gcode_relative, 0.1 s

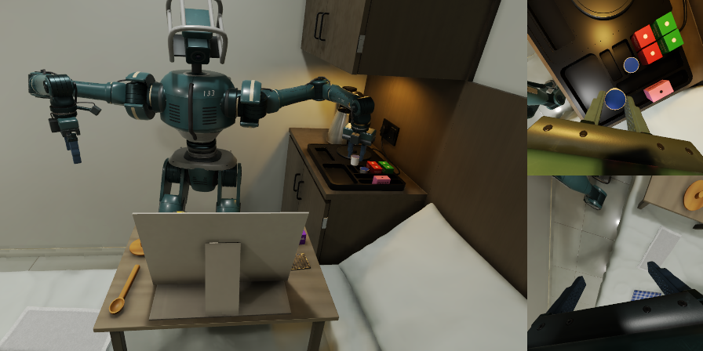R 361 -328 1056, 0 0 -100, 79 61 0, 110. L 135 631 1022, -19 12 -97, 55 83 -1, 35. Base. Camera 1296 263 1494, -89 1 -45, -2 100 7

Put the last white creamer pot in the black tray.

T2 G91 G1 X-20.9 Y13.6 Z-1.7 A0.1 B-0.1 C2.8 S33.9
